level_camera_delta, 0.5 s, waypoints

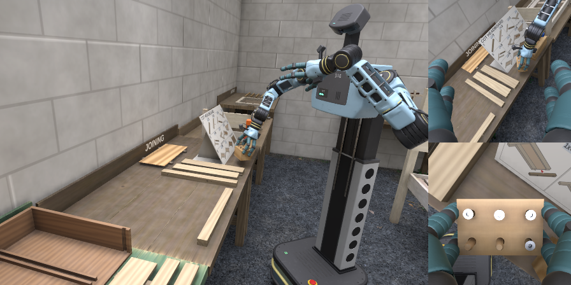R 183 511 1467, -40 90 -15, -34 0 94, 82, tips 19 -48 132, 19 50 132, -19 50 132, -19 -49 132. L 319 85 1098, -46 40 79, 88 32 35, 112, tips 19 66 131, 19 -66 131, -19 -66 131, -19 66 131. Base. Camera 1376, 1 31 95, 100 -4 0

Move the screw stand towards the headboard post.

R500517500501501499485t500547489i500430473m500430473r500569474 L500500500500500500500
